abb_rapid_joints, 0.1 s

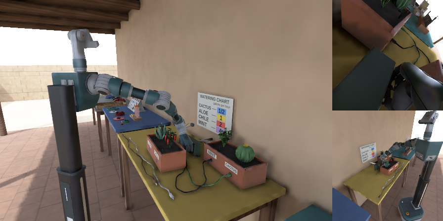R joints 56 61 -98 59 -111 71 -36, 412 -572 27, 10 4 -99, -68 -73 -10, 1, tips 16 34 106, 19 56 107, 7 45 63, -10 43 56, -22 41 51. Torso joints 891. Base. Camera -773 -872 626, 91 36 -23, 37 -93 -1
MoveAbsJ [56.3,61.3,-98.0,58.6,-110.6,71.2,-35.9], vmax, fine, tool0;
g_MoveTo 1.4;
Set_thumb [16.5,34.4,105.7];
Set_index [18.6,56.5,106.8];
Set_middle [6.6,45.2,62.5];
Set_ring [-10.0,42.7,56.0];
Set_little [-21.9,41.4,50.8];
Set_torso [891.1];
Set_base [0.0,0.0,0.0];

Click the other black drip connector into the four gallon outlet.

MoveAbsJ [56.4,59.8,-97.5,55.9,-109.4,72.0,-36.1], vmax, fine, tool0;
g_MoveTo 0.0;
Set_thumb [20.5,49.4,97.7];
Set_index [21.6,40.6,96.1];
Set_middle [6.6,44.4,63.1];
Set_ring [-10.5,42.2,56.5];
Set_little [-21.3,41.6,51.5];
Set_base [0.0,-0.1,0.0];
